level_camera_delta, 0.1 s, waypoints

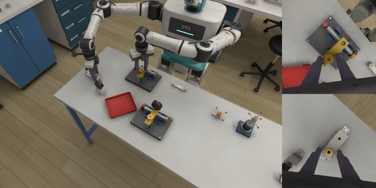R -295 928 804, 0 100 0, 5 0 100, 51. L 4 840 773, 0 100 0, 92 0 38, 43. Base. Camera 959, 0 82 58, 100 0 0

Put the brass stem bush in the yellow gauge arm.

R500504500500500500460 L500500500500500500500 B500500500
